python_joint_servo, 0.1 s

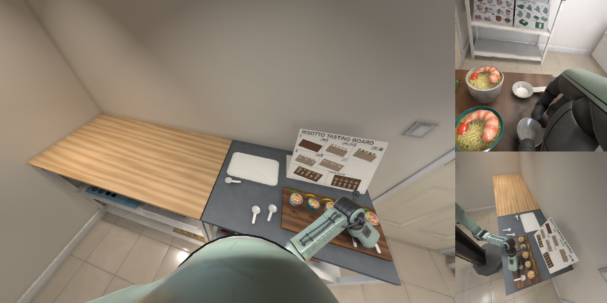R joints 44 17 97 -27 -87 77, 461 -477 33, 33 -10 -94, -48 -87 -7, 19, tips 23 29 129, 24 81 131, 8 54 77, -13 52 68. Torso joints 687. Base. Camera 107 20 787, 66 18 -73, 26 -96 0
arm.servo_j([0.769, 0.302, 1.694, -0.471, -1.525, 1.341])
arm.gripper.move(0.019)
arm.move_thumb(0.023, 0.029, 0.129)
arm.move_index(0.024, 0.081, 0.131)
arm.move_middle(0.008, 0.054, 0.077)
arm.move_ring(-0.013, 0.052, 0.068)
torso.move(0.687)
base.move(0.000, 0.000, 0.000)

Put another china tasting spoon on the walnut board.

arm.servo_j([0.770, 0.300, 1.688, -0.472, -1.523, 1.340])
arm.gripper.move(0.004)
arm.move_thumb(0.023, 0.040, 0.125)
arm.move_index(0.025, 0.069, 0.126)
arm.move_ring(-0.014, 0.051, 0.069)
